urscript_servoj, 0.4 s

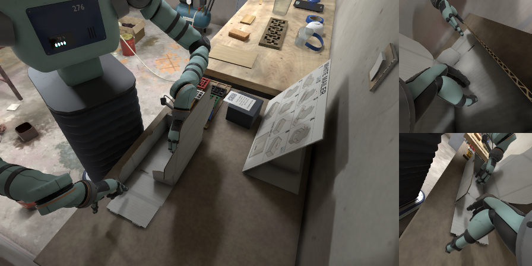R joints 36 33 -29 85 104 -98 -33, 456 -149 32, 1 -4 -100, -6 100 -4, 61, tips 13 -10 103, 13 89 104, 5 37 62. L joints 29 46 -48 111 62 -64 21, 409 122 15, 5 3 -100, -60 80 0, 28, tips 13 -18 105, 17 -57 105, 4 -61 105. Torso joints 324. Base. Camera 819 -175 665, -47 47 -75, 66 75 6
servoj([0.6208, 0.5691, -0.4995, 1.4749, 1.8192, -1.7073, -0.5676]) # right
rq_move(64) # right
set_thumb([0.013, -0.010, 0.103]) # right
set_index([0.013, 0.089, 0.104]) # right
set_middle([0.005, 0.037, 0.062]) # right
servoj([0.5094, 0.7974, -0.8345, 1.9431, 1.0748, -1.1187, 0.3646]) # left
rq_move(166) # left
set_thumb([0.013, -0.018, 0.105]) # left
set_index([0.017, -0.057, 0.105]) # left
set_middle([0.004, -0.061, 0.105]) # left
set_torso([0.324])
set_base([0.000, 0.000, 0.0000])

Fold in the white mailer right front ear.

servoj([0.4568, 0.6509, -0.4902, 1.7164, 1.7887, -1.7000, -0.4893]) # right
rq_move(63) # right
set_index([0.012, 0.089, 0.104]) # right
set_middle([0.005, 0.037, 0.063]) # right
servoj([0.4893, 0.7855, -0.8377, 1.9185, 1.0482, -1.0787, 0.3372]) # left
rq_move(173) # left
set_thumb([0.017, -0.023, 0.104]) # left
set_index([0.019, -0.063, 0.106]) # left
set_middle([0.004, -0.060, 0.105]) # left
